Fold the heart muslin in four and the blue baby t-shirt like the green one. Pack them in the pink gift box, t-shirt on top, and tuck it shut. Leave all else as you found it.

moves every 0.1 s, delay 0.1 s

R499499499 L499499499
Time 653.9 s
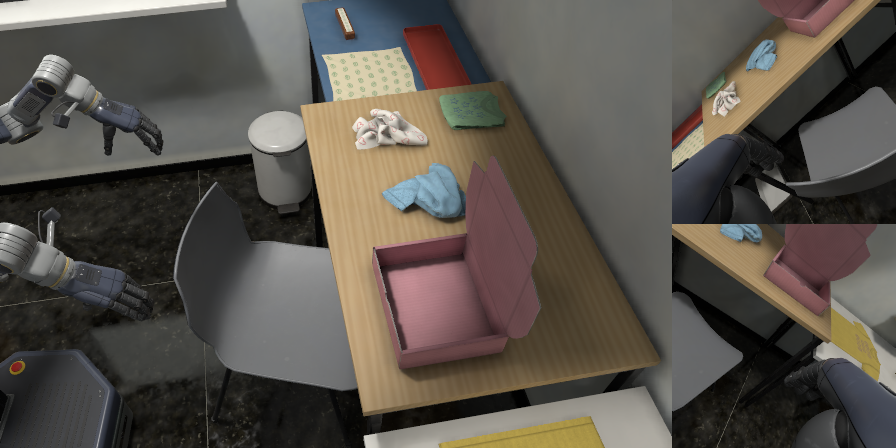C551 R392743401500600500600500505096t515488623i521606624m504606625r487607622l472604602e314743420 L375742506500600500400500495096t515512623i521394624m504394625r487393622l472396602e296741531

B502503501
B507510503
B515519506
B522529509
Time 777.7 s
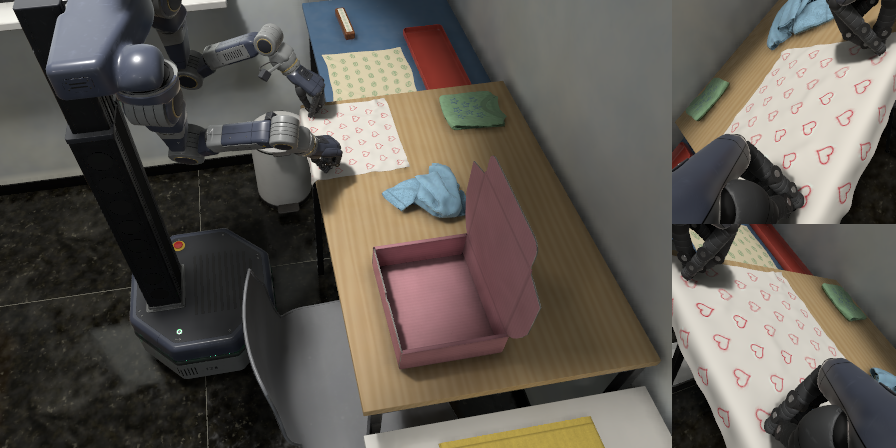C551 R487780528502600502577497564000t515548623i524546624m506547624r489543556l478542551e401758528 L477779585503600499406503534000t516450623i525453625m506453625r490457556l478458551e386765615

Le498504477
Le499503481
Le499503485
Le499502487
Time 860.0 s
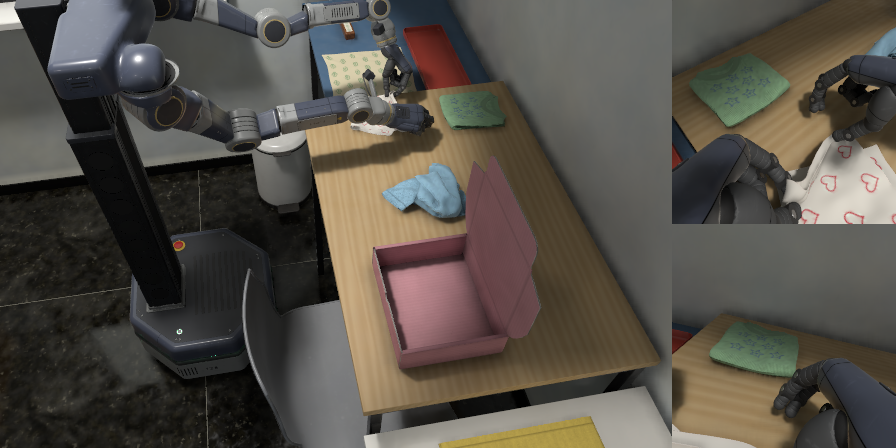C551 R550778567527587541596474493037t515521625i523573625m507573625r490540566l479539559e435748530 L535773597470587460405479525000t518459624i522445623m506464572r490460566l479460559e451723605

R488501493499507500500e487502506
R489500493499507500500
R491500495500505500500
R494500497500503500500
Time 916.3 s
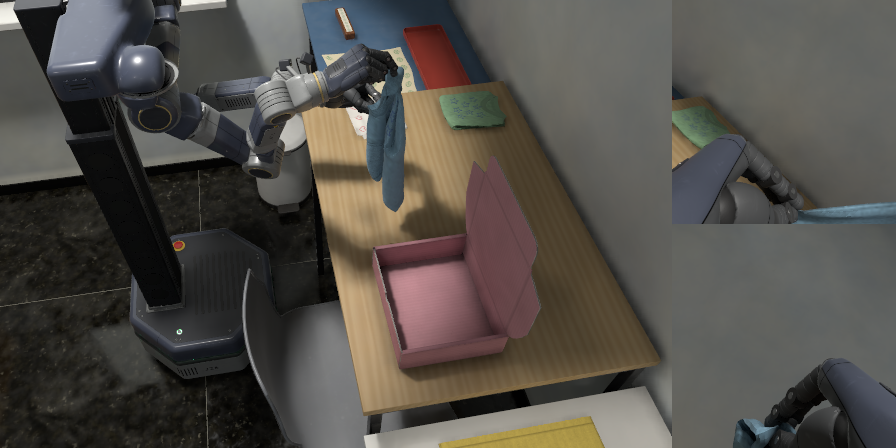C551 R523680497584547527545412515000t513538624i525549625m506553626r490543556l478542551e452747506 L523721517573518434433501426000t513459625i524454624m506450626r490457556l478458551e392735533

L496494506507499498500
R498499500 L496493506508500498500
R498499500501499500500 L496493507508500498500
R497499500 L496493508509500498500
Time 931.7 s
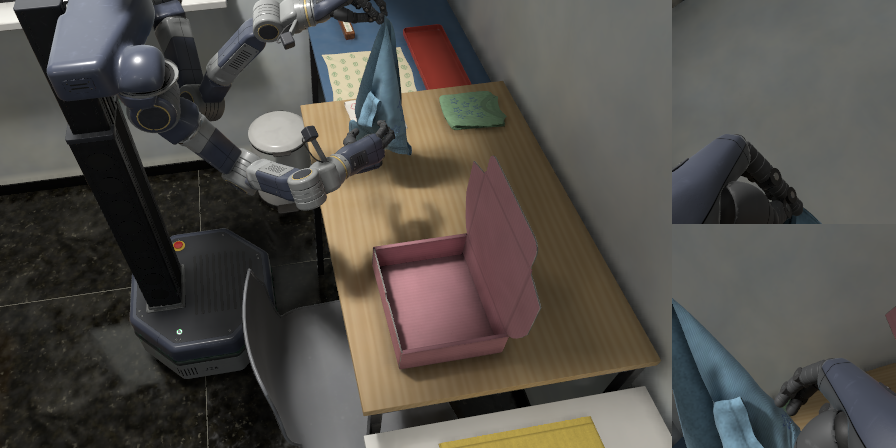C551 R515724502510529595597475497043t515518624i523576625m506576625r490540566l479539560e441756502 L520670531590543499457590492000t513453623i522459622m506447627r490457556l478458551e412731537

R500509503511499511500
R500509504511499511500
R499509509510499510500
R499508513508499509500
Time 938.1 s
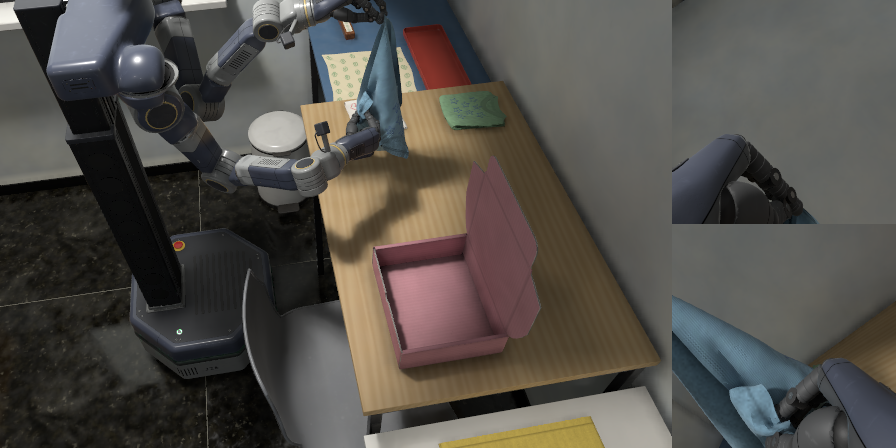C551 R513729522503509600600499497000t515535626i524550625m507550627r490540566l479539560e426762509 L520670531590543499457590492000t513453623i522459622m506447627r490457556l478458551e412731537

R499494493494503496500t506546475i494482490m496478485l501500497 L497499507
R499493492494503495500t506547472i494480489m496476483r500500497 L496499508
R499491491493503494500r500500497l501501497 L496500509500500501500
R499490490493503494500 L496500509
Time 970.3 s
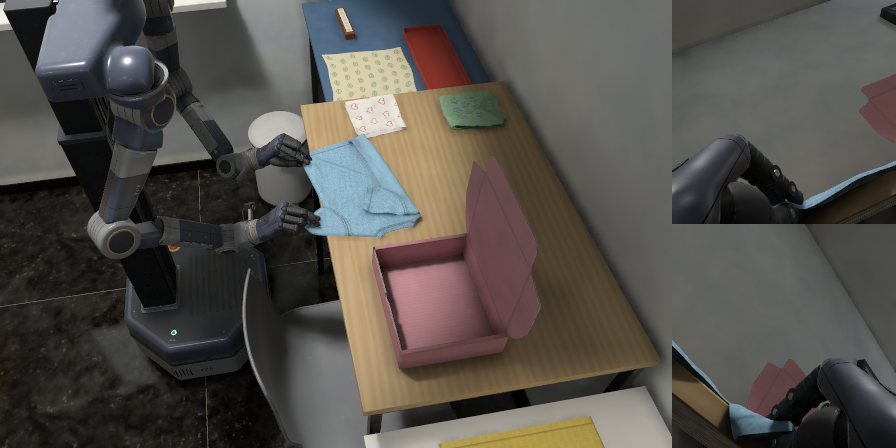C551 R482781482598520491520402504000t515536626i525550626m507550627r490540566l479539560e374753452 L475781536596520479479598497000t516461625i525451625m506454625r490460560l479460554e375767601

Rt506545474i491478489m497477485 Lr500499498l500499498
Rr500500497l501500497
Rr500500497 Ll500499499
Rr500500497l500500498 Lr499499499
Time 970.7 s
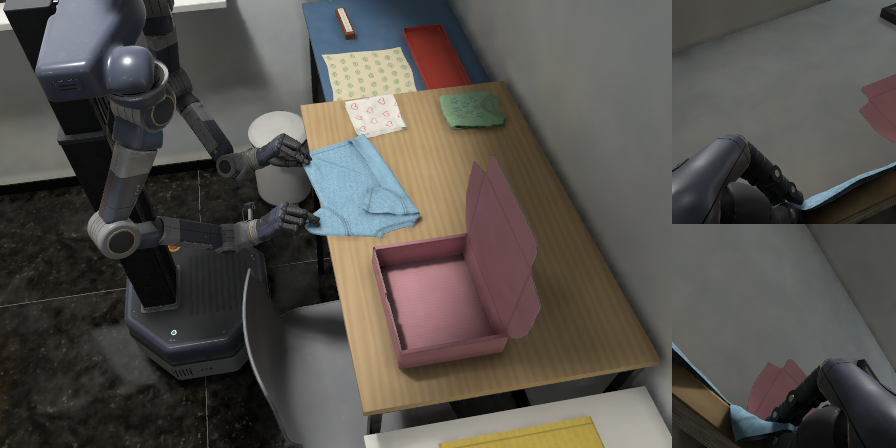C551 R482781482598520491520402504000t514537625i524547625m506550626r490540563l479540557e374753452 L475781536596520479479598497000t516461625i525451625m506454625r490459557l479460552e375767601

Rm497477485r500500497l500500498 Ll500499499
Rr500500497l500500498 Lr500499499
Rl500501498 Lr500498499
Rt507545474r499501498l500501498
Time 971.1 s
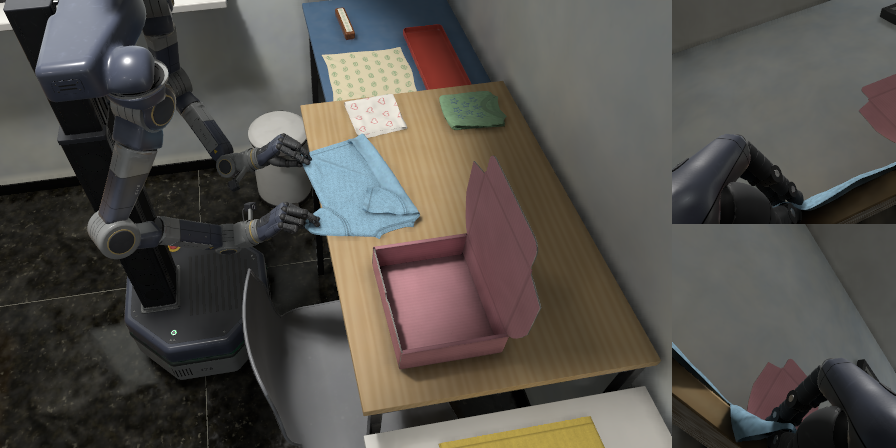C551 R482781482598520491520402504000t515538625i524547625m506550626r491540559l479540554e374753452 L475781536596520479479598497000t516461625i525451625m506454625r490459557l478458551e375767601

R500496500499499503500l500501498 L499498501499500502500
R500490500499497507500 L500495501499500507500
R500486500499495510500r500501499l500501499 L500493501499499510500
R501485501498494511500 L500492500498499511500
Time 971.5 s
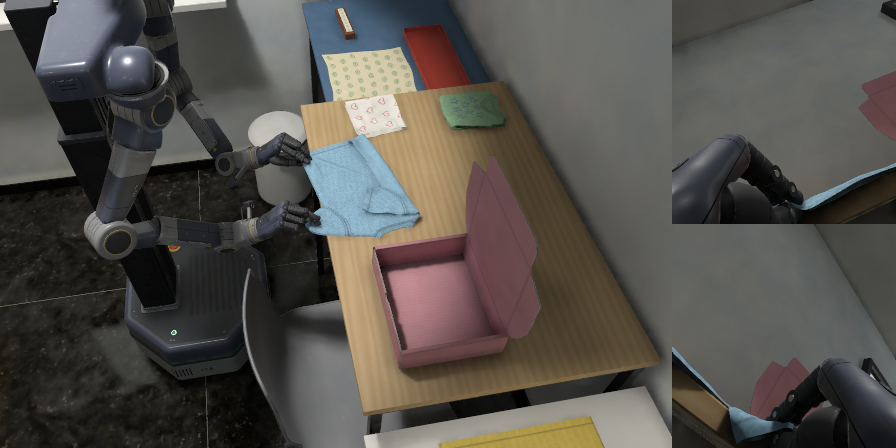C551 R483779482597525493525403505000t515538625i524548625m507550626r490540558l479541552e372750450 L475780537595524479474597496000t516461625i525451625m506454625r490457556l478458551e375767603

R503485501498494512500r500501499e491481483 L500493501498500512500
R504485501498495512500r500501499e492482485 L501493501499500512500
R505484502498495512500r500502499 L502493502499499513500
R507484503498495513500 L502492502498499513500
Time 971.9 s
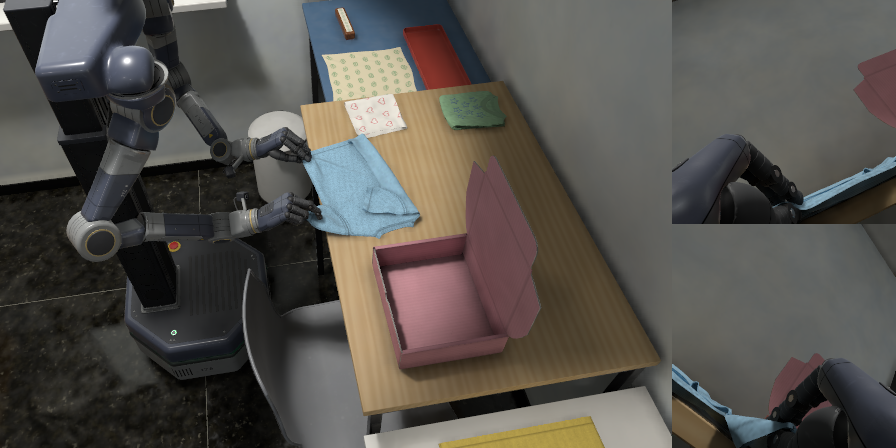C551 R484774483591542500542410511000t515538625i524547625m507550626r490541556l478542551e368742443 L476778537589540479458590493000t516461625i525451625m506454625r490457556l478458551e374766608

R508485504498494514500 L503492502498499513500
R509485504498494514500 L503492502499499514500
R509488503498496512500 L503493501499499512500
R507491504498497509500e492518527 L502495501499500509500
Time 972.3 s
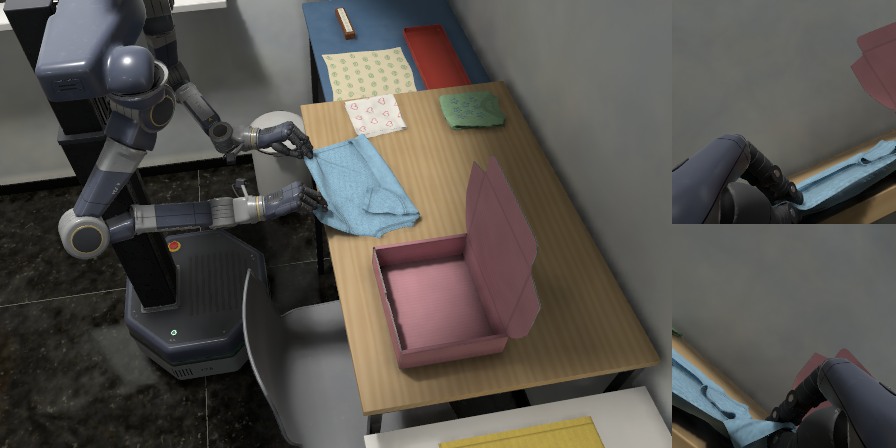C551 R487768484580560505558420518000t515538625i524547625m507550626r490543556l478542551e364740443 L477775537580557479441580490000t516461625i525451625m506454625r490457556l478458551e373766608

R504493507499496507500e492526544 L502497502499500508500
R504493507499496507500e495536569 L502497502499499507500
R509490505498496508500e512539576 L503495503499499508500
R514489504497495511500e534535559 L505494503499498512500
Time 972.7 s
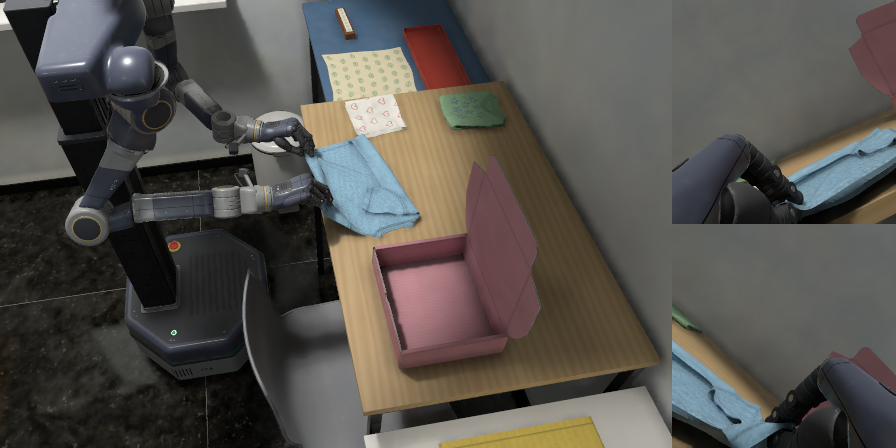C551 R490765486572569508566428522000t515538625i524547625m506550626r490543556l478542551e360752464 L478774537572566479431571488000t516461625i525451625m506454625r490457556l478458551e373766606

R516490504497495515500 L507495503499498515500
R517492505497496517500 L507495502499499515500
R517493506497496516500 L506495502499499515500
R517493508496496516500 L506495502499498516500
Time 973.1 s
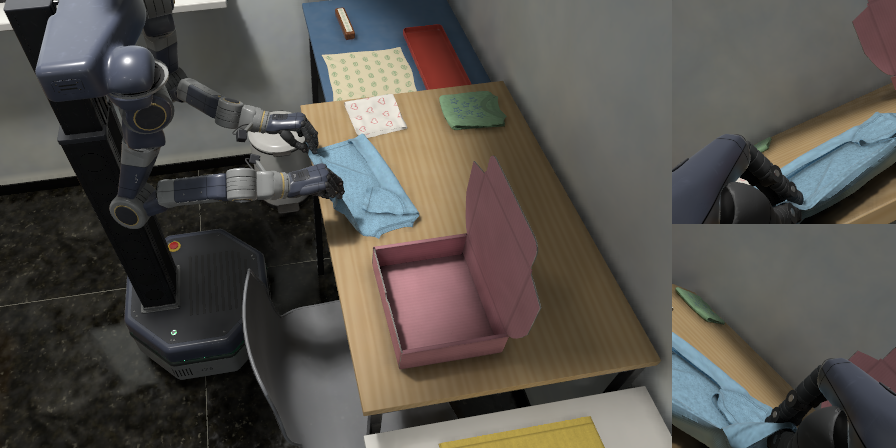C551 R497761489557582508577444530000t515538625i524547625m506550626r490543556l478542551e379765484 L480772539558579479419556485000t516461625i525451625m506454625r490457556l478458551e375767600

R518494509496496516500 L506496503499498516500
R518495509497497516500 L507496503499498515500
R518497509497497516500 L507497503499498515500
R518498509496497515500 L507498503498497516500e516495467
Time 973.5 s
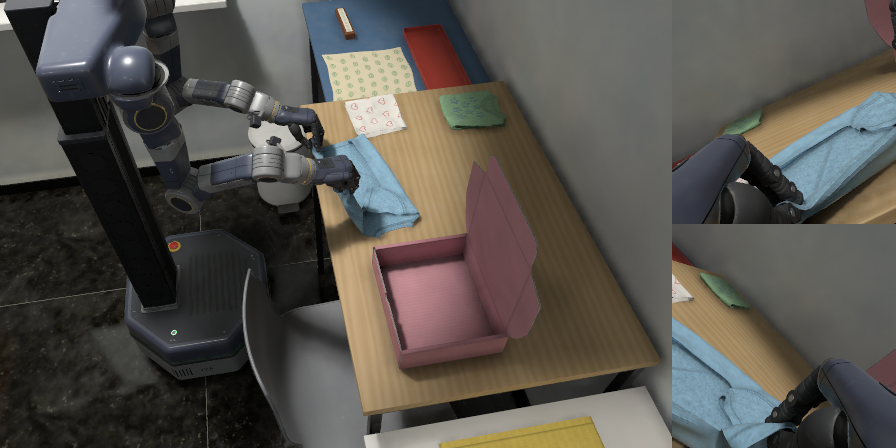C551 R504759492536593506586465537000t515538625i524547625m506550626r490543556l478542551e408767498 L483771540539590478408535482000t516461625i525451625m506454625r490457556l478458551e380768588

R518498508496498515500 L506498503498497515500e517493466
R518499509496499515500 L506499502498497515500e520492469
R518501509496499515500 L507500503498497515500e523490472
R517503508496499515500 L507500503498497515500
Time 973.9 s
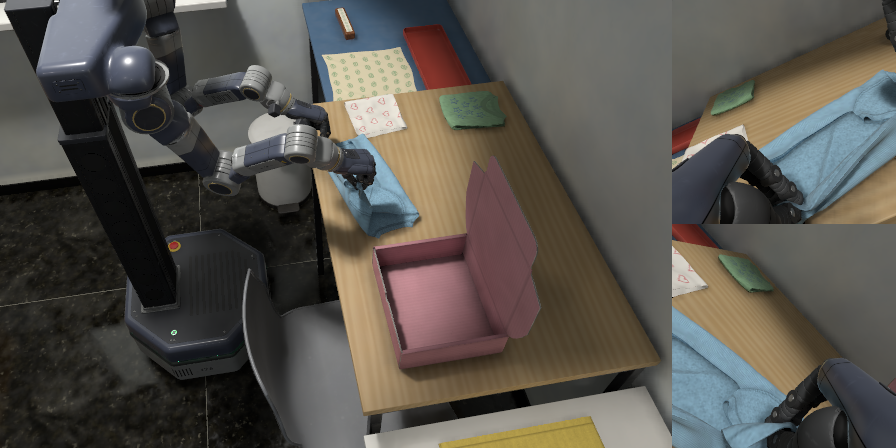C551 R512759495513599501590488541000t515538625i524547625m506550626r490543556l478542551e429760506 L485771541518595476404512477000t516460625i525451625m506454625r490457556l478458551e388765575

R516504507497499514500 L506500503498497515500
R514505507497500514500 L505500503498497514500
R513506506496500514500 L505501503498497514500
R512507506496500513500 L504502503498497514500
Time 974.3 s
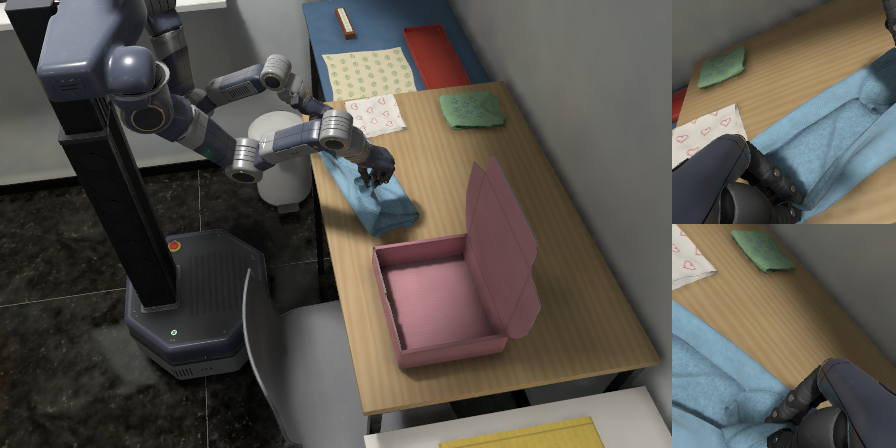C551 R518762498490599496590510542000t515538625i524547625m506550626r490543556l478542551e442751508 L488771542498596473404490472000t516460625i525451625m506454625r490457556l478458551e398760565

R511507505496501513500 L504502503497496514500
R509508505497501513500 L504502502497496513500
R508508505497501512500 L503502502497497513500
R507509504497501512500 L502502502497497512500
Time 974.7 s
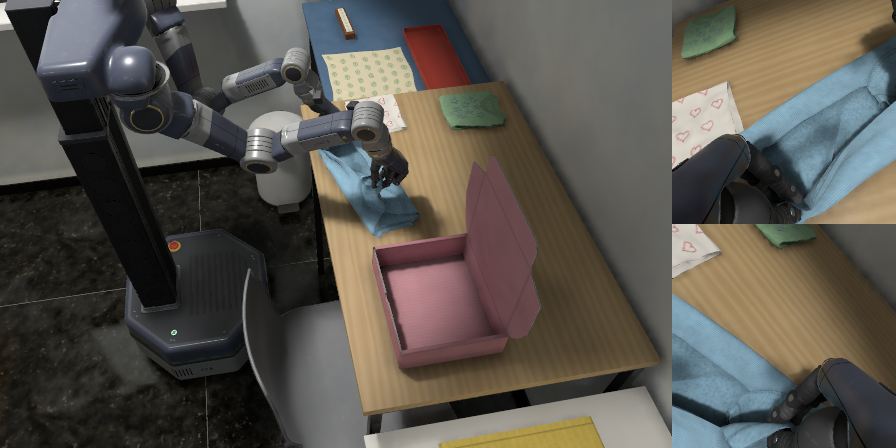C551 R523765500470595490586531540000t515538625i524547625m506550626r490543556l478542551e451743507 L489772542479592468410469469000t516460625i525451625m506454625r490457556l478458551e407754559

R505509503496501512500 L502502502497497512500
R503509502496502511500 L501502502497497511500
R502508502497502510500 L501502502497497511500
R502508502497501510500 L501503502496497511500
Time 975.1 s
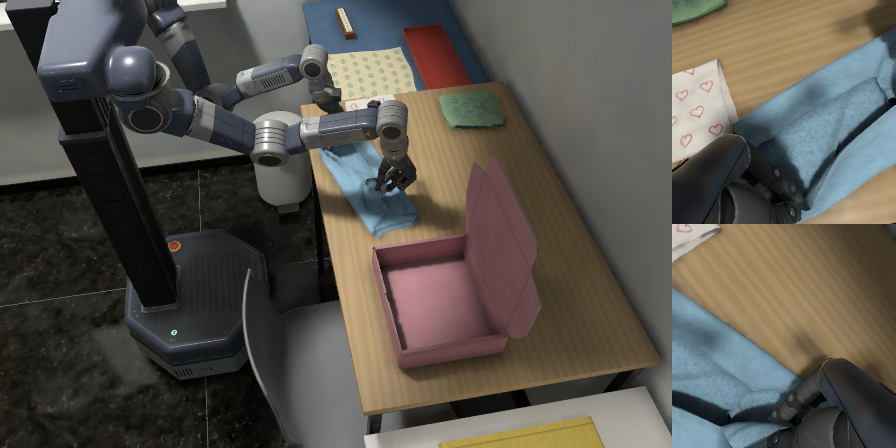C551 R525769501453587486579549536000t515538625i524547625m506550626r490543556l478542551e458736506 L490773543464585462419451467000t516460625i525451626m506454625r490457556l478458551e415748557

R501506501498501508500 L500502501497498508500
L499500501
hold
R498499501
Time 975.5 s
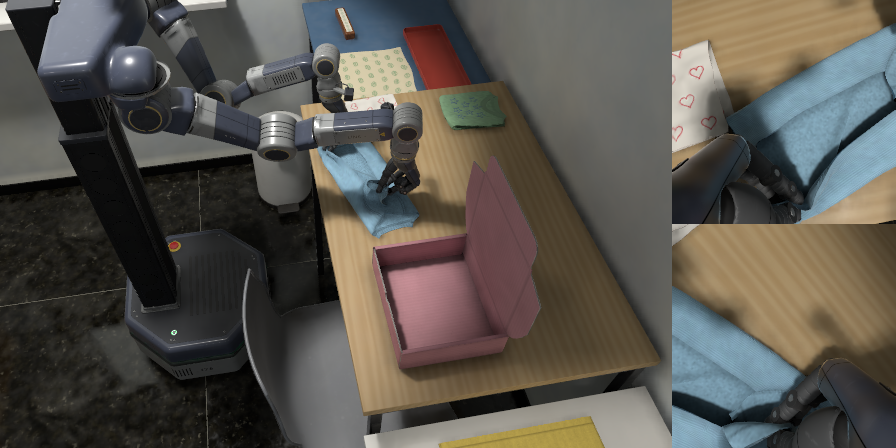C551 R526772501443580484574559533000t515538625i524548625m506550626r490543556l478542551e462730504 L490774543456579458426441467000t516460625i525450626m506454625r490457556l478458551e420745557

hold
L499500501
hold
hold
hold
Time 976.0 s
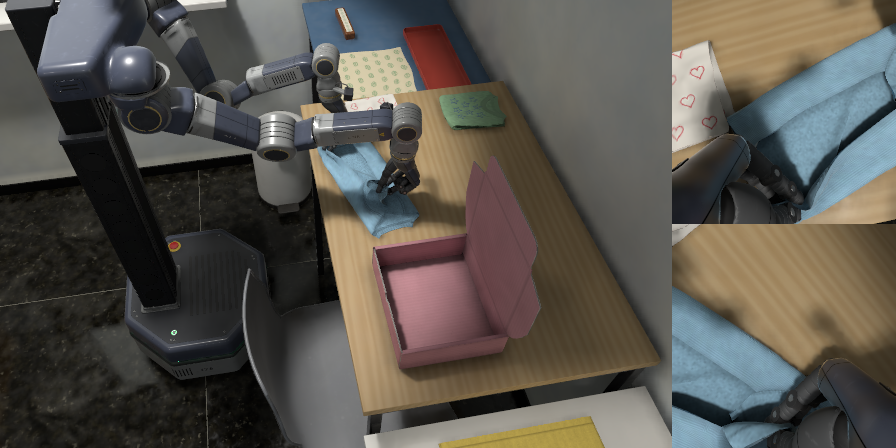C551 R526772501443581484574559533000t515538625i524548625m506550626r490543556l478542551e462731504 L490774543456579458426441467000t516460625i525450626m506454625r490457556l478458551e419745557

hold
R501500502 L501500502
R504501503 L504501503
R506501503 L505501503
R506501503 L505501503
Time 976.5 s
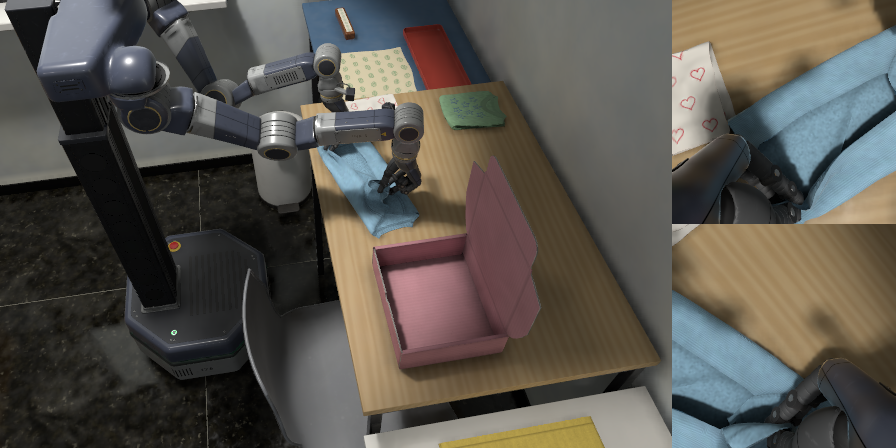C551 R527772502443581484574559533000t515538625i524548625m506550626r490543556l478542551e462729504 L491775543456579458426441467000t516460625i525450626m506454625r490457556l478458551e420745557

hold
hold
hold
L499499501
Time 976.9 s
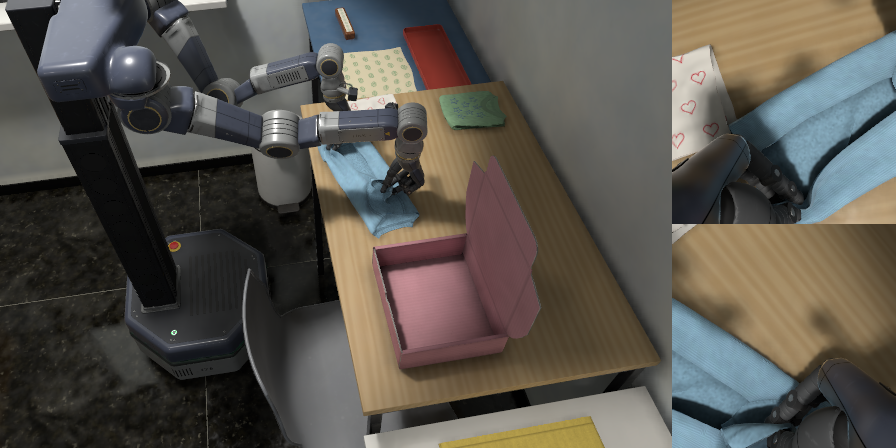C551 R528773502443581484574559533000t515538625i524548625m506550626r490543556l478542551e463728504 L493775544456579458426441467000t516460625i525450626m506454625r490457556l478458551e421744558

hold
R499499501
hold
Rt506540478i493483491m497481487r500500501 Lt504462479i493519491m498515489r500500501l500500501
R499498501501500498500t503519491i499501500m499497495r500498503l501499503 L499499501501500498500t501483492i498501499m500499496r500502503l501501503
R499498501501500497500t501493499i500516501m500517500r500499505l501497505 L499499501501500497500t499510499i500483501m501478501r500501505l501502507
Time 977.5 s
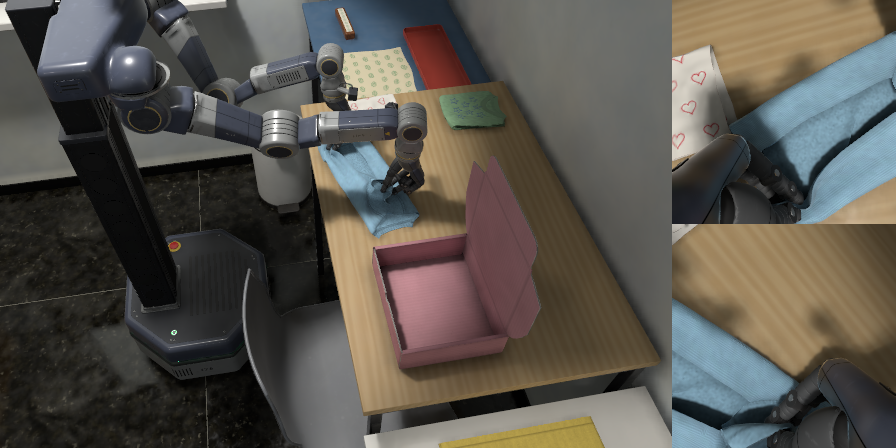C551 R528773503443581484574559533000t515538625i524548625m507550626r490543556l478542551e463728504 L493775544456579458426441467000t516460625i525450626m506454625r490457556l478458551e421744558

R499498501501500497500t500482500i500522501m500522500r500499505l500498504 L499499500501500497500t498520500i500480500m500473501r500502505l500502505
R499499501501500497500t500477501i500522499m500521500r500499504 L499498500501500497500t497525501i499480499m500475501l500501503
R499499501501500497500t499486501i499513499m500510500r500500502l500500502 L499498501501500497500t499514501i499489499m500489500r500500502l500500502
R499498501501500497500t500496500i499504499m500502500r500500502 L499499501501500497500t500504500i499497499m500498500r500500502
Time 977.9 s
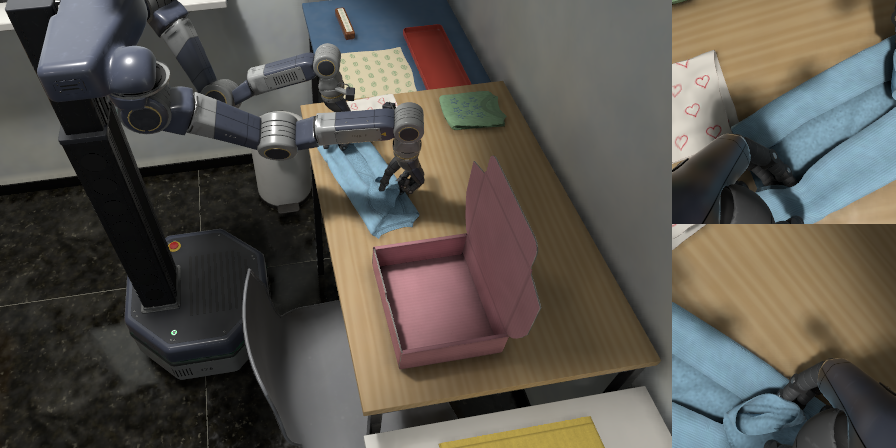C551 R529772503447584485576555534030t515525624i525569626m506571626r490541562l478539556e462730504 L493775544460582459424445466031t515475624i524431626m506429625r490459562l478461557e420745558

R499498501501500497500m500499500r500500502 L499499501501500497500m500502500r500500502
R498499500501500497500l500500502 L499499501501500497500t500499500r500500502l501500501
R498499501502500497500r500500502 L500499501502500497500r500500502
R499498501 L499499501501500497500l500500501
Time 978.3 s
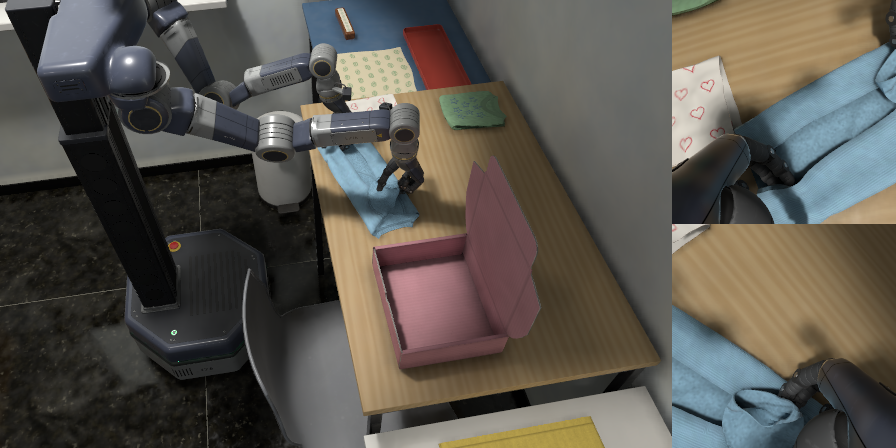C551 R529772503451586487579550535037t515521624i524573625m506573625r490541564l478539558e460732505 L493774544463584461421449465037t515479624i524427625m506427625r490459564l478461558e418747558

R499499501500500499500r500499501l501500501
R499499500 L499499501500500500500
hold
hold
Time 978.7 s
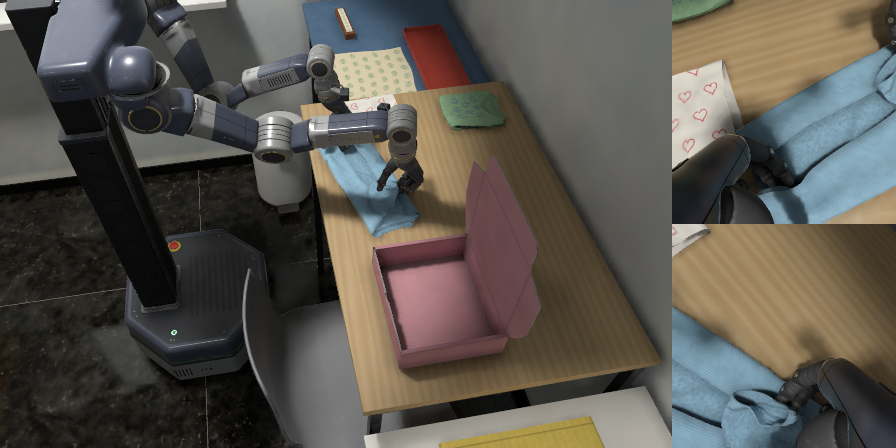C551 R529772503453587488580548536037t515521624i524573625m506573625r490540566l479539559e460733505 L494774544465586462420452464037t515479624i524427625m506427625r490459565l478461559e417747558

hold
R499499502501500497500 L499500500502500497500
R501500502502500493500 L500500501504501494500
R502500502503499489500 L501500501506501492500
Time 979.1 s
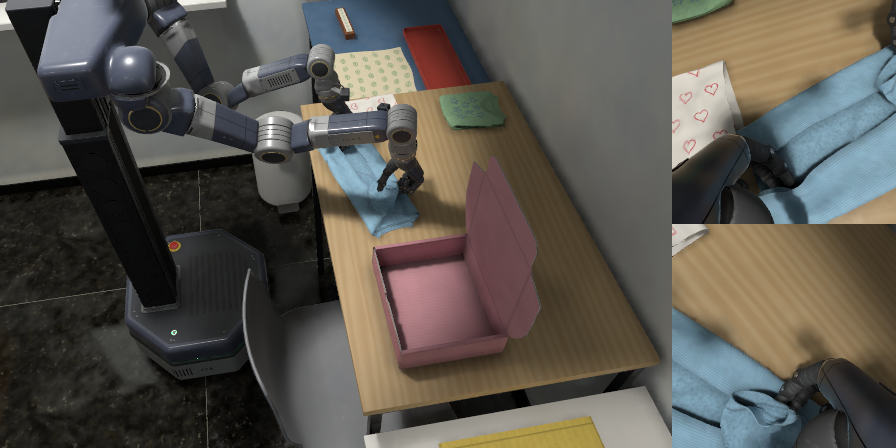C551 R530772503454588488581547536037t515521624i524573625m506573625r490540566l479539559e459734505 L494774544467587463420453463037t515479624i524427625m506427625r490459565l478461559e417747558

R502500502504499487500 L502500501507501491500
R502501503504499487500e486515507 L502500501507501490500e490506500
R503502503503500486500 L502500502507501490500
R504502503503500486500 L503501502508501490500
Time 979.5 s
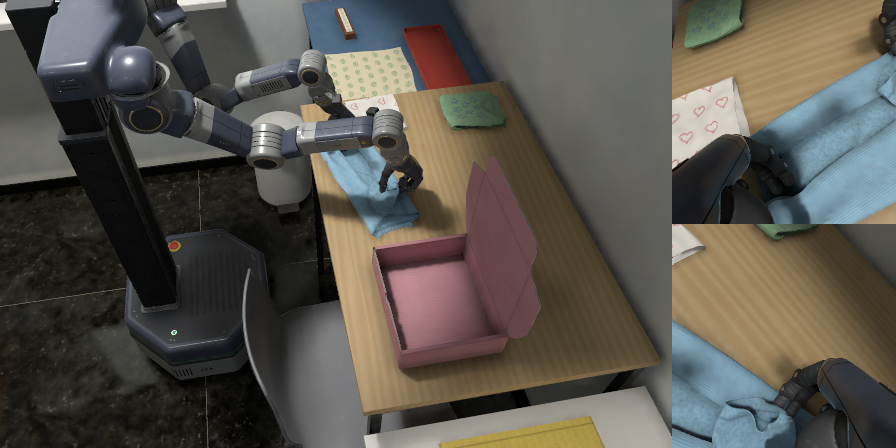C551 R532773504470595493587530539037t515521624i524573625m506573625r490540566l479539559e454740507 L495775545478593472414468461037t515479624i524427625m506427625r490459565l478461559e413750558

R504502503503499486500 L504501502508501490500
R505501503503499487500 L504501502508501490500
R504499504503498487500 L504500502507500490500
R503493503503495489500 L504499502507500489500
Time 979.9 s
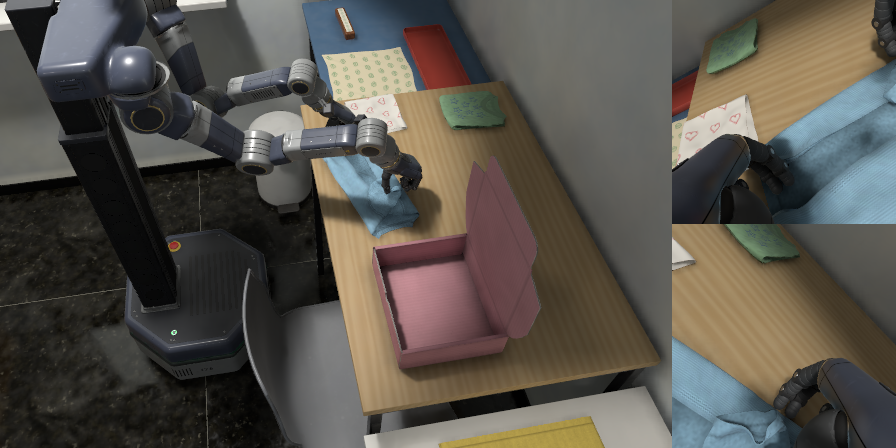C551 R535774506491600498591509541037t515521624i524573625m506573625r490540566l479539559e447747508 L498776546491598485410486459037t515479624i524427625m506427625r490459565l478461559e408754560

R502488502502491492500 L504496503506501489500
R499486501502488495500 L502490503504503489500
R495485502501486497500 L500485504502504489500
R491487502501486499500 L495483508499505490500
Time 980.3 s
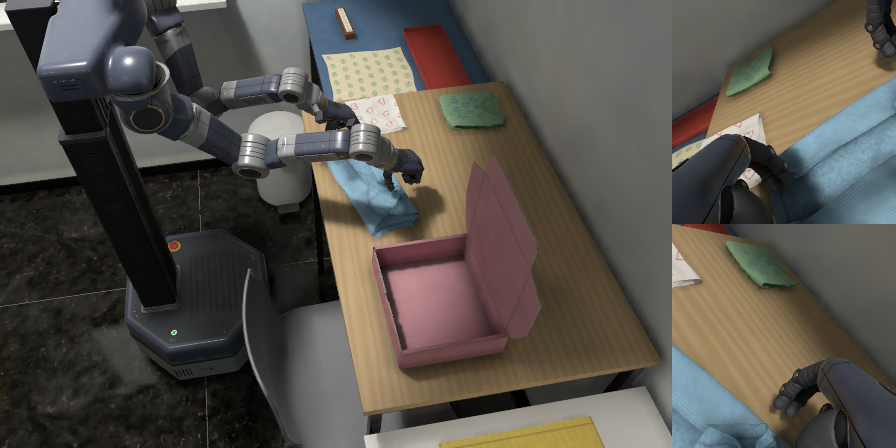C551 R536770506503600502585496552037t515521624i524573625m506573625r490540566l479539559e445749507 L500774548507600493408504461037t515479624i524427625m506427625r490459566l478461559e404757563

R489489502500486500500 L490485511497505492500
R488490502500486500500 L487487513496506493500
R487490502500486500500 L486487514496506494500
R487490501500486501500 L486487514497506494500
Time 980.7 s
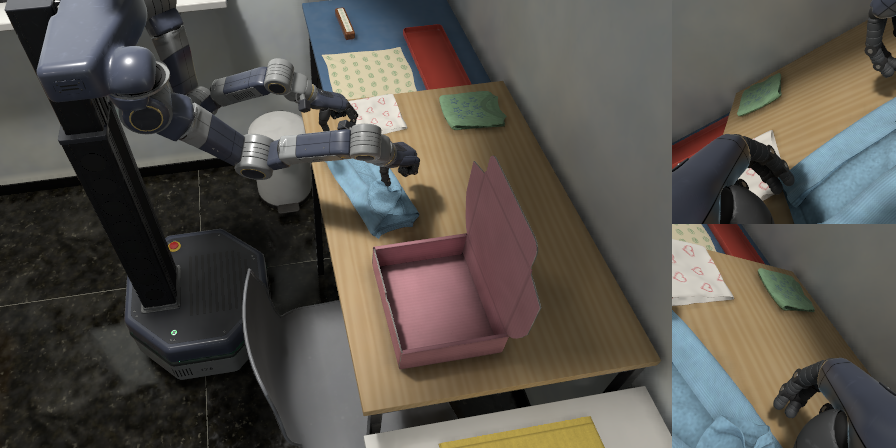C551 R532766507504600503572495569037t515521624i524573625m506573625r490540566l479539559e448747505 L498767551520598490407515468037t515479624i524427625m506427625r490459566l478461559e398762569

R487490501500486501500 L486487513497506494500
R487490502499486500500 L486488513496506494500
R487490502499486500500 L486488513496506494500
R488490502500486501500 L486487514496506494500
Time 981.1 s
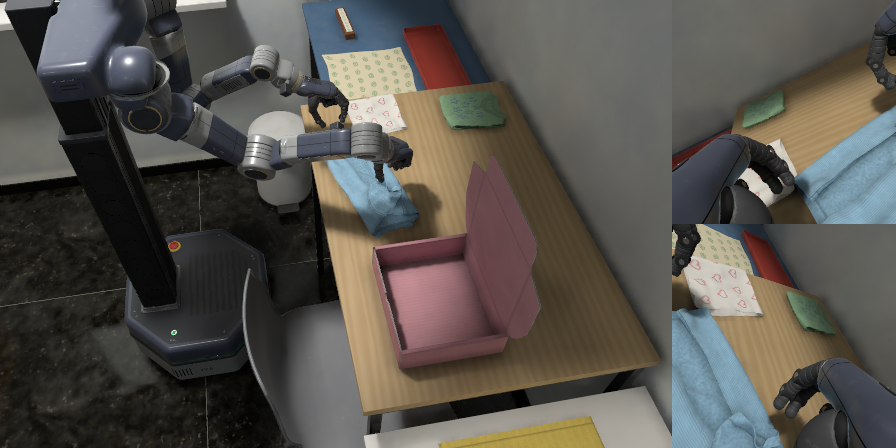C551 R527762507503600503556496583037t515521624i524573625m506573625r490540566l479539559e450746503 L492762556527595483406523476037t515479624i524427625m506427625r490459566l478461559e392765577

R488490501500487501500 L487487513497506494500
R491492501500490500500 L490491509498505495500
R494495501500494500500 L493494506498503497500
hold
